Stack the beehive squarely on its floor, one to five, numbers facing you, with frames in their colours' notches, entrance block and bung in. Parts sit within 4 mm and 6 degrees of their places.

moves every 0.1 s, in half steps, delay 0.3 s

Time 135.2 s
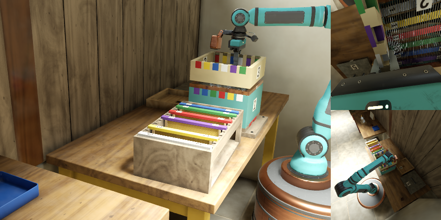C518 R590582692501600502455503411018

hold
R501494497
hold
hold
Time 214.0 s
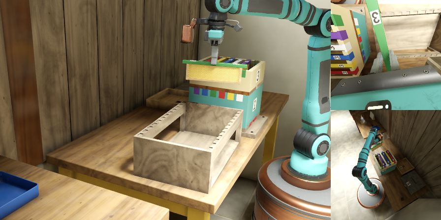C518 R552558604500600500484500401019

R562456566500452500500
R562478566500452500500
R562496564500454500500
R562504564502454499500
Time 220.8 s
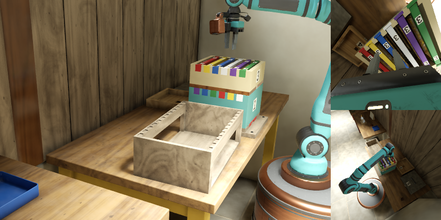C518 R578561688500600499558499418036

R438528615502546499500
R440544610503544501500
R444562604503542501500
R449580593503538501500
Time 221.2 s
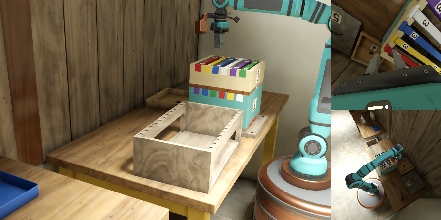C518 R566564708500600499533499405036

R456594584501534502500
R459602576500530500500
R460604574500530500500
R460606572502530499500
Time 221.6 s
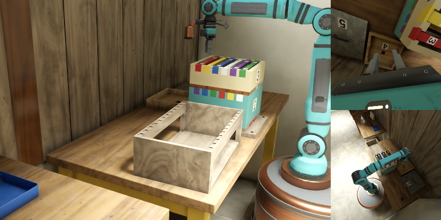C518 R555577728500600499506499400036

R460604572503530501500
R461604571503530501500
R461604571501530502500
R461604571500528500500
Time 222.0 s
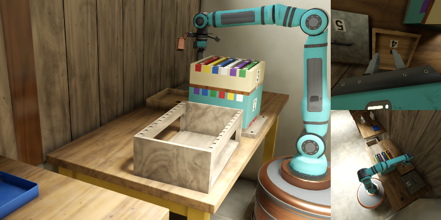C518 R548593739500600499490499401036

R461602569500528500500
R465596563502526499500
R469588553503522501500
R479570540503516501500
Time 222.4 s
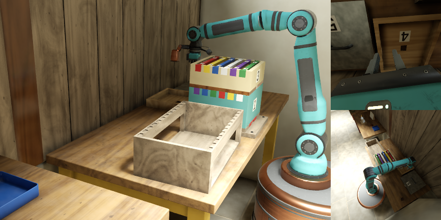C518 R540614754500600499470499405036

R487550527501512502500
R494524513
hold
hold
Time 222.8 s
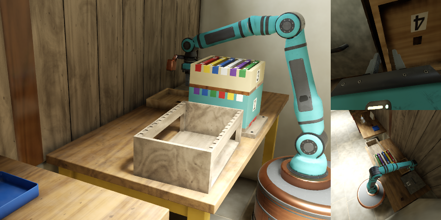C518 R536628762500600500459500409036

R501498497
hold
hold
R502496499
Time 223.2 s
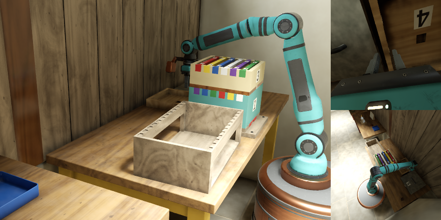C518 R535630762500600500458499409036

hold
R501494497
hold
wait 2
R500514500
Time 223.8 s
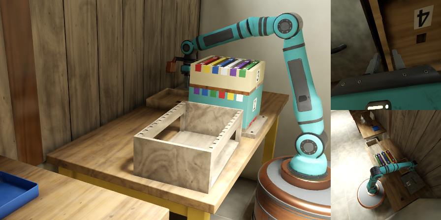C518 R535630762500600500458500409036

R500532500
R500554500
R501562497
R501558497
R501544497
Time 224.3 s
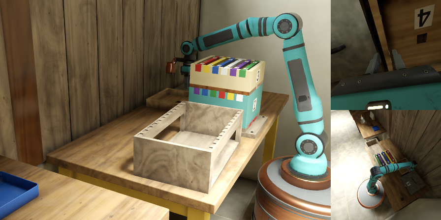C518 R535633762500600500458500409036

R502524499
hold
hold
hold
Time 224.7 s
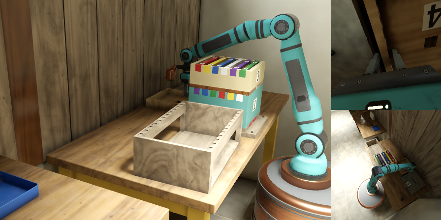C518 R535643762500600499458500409036

R501498497500500500464
hold
hold
hold
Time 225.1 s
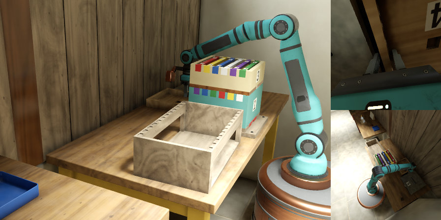C518 R535644763500600500458500409036

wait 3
R501478497500500500500
R501456497
R501422497
R501396497
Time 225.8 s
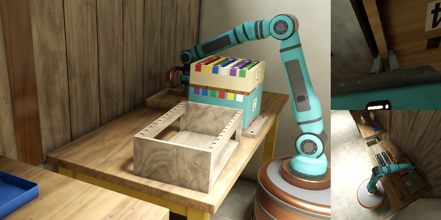C518 R535644763500600500458500409018

R503372497
R504362494
R507358491
R508360488
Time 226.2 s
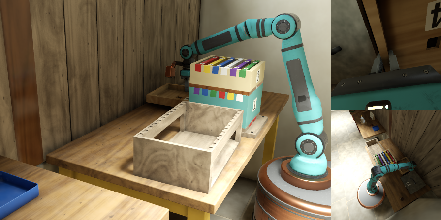C518 R535634762501600501459502409018

R510360487
R509360486
R509362486
R509362486
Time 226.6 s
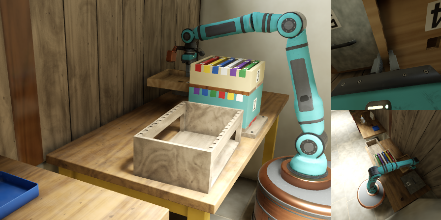C518 R536608761501600501459501409018

R511360485
R511360485
R513362480
R519370473
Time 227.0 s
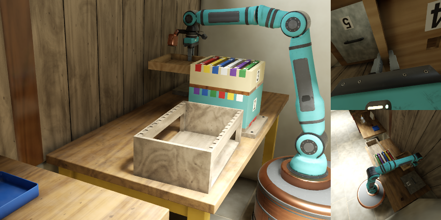C518 R537587760501600501459501409018

R535392454
R551418433
R566454412496502501500
R575480397
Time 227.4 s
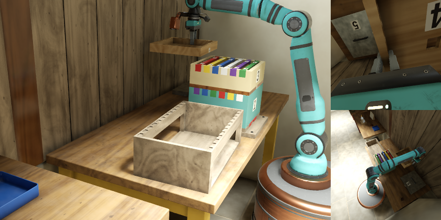C518 R540561756501600501458501409018

R580500393496502501500
R583508390
R583510390494502502500
R583510390
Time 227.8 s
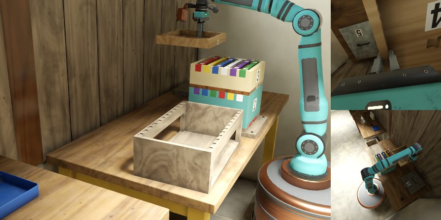C518 R550554744501600502458502409018

R581508390
R581508390
R581508390
R582510392494502502500
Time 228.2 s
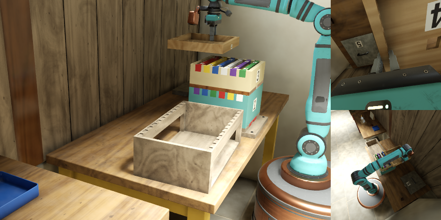C518 R566557723501600502457502410018

R576516399
R568520411
R550520431
R535514452
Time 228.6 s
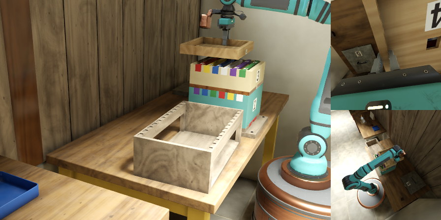C518 R580560704501600502456503410018

R519506473
hold
hold
R502496499
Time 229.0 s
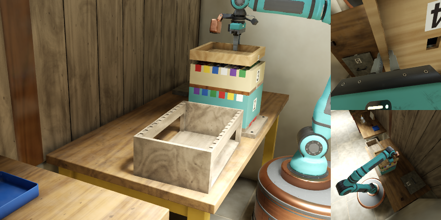C518 R588563694501600502456502410018

R502496499495500504500
hold
R502494499493500505500
hold
hold
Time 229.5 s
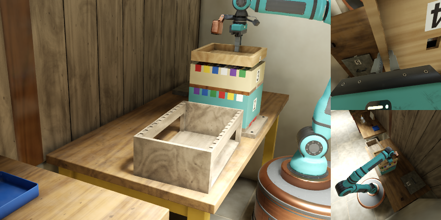C518 R589564692501600501456502410018

R501508497
R501522497494500502500
R502528499
R502524499
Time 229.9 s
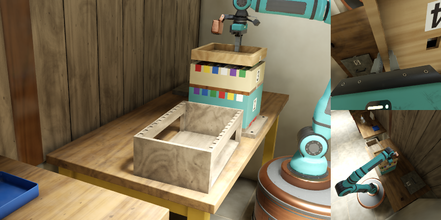C518 R590564693500600500456500410018

R502512499
hold
hold
hold
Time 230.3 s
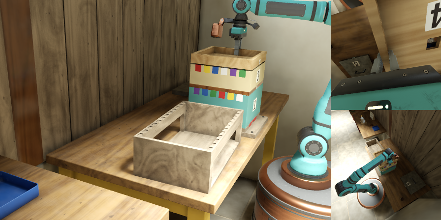C518 R590569693500600500456500410018

hold
R501496497
R501498497
hold
hold
R502494499
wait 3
R502498499500500500518
hold
hold
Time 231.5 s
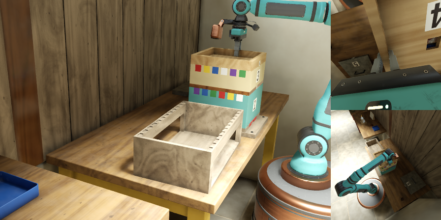C518 R589570693500600500456500410018

hold
hold
hold
R502482499498500501524
R502460499
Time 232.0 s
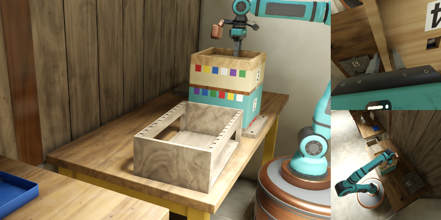C518 R589570693500600500456500410036

R502426499
R506404504
R512396519
R524408538500502500500
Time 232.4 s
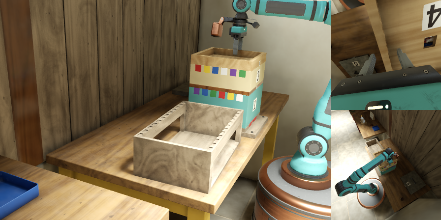C518 R589566693500600499456499410060

R538444563
R549486582502502499500
R556528594502502499500
R558556598502502499500
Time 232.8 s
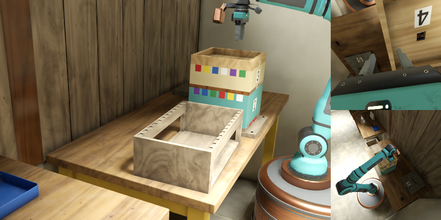C518 R591549697500600499455499410060

R556572598
R556580598502502499500
R557584596502504499500
R557586596
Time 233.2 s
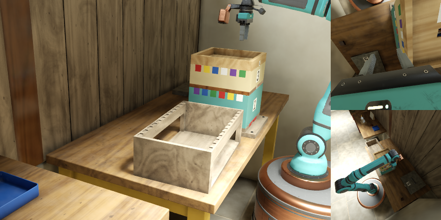C518 R601555715500600499454499411060

R556588594
R556588594502502499500
R556588594
R557586596502502499500
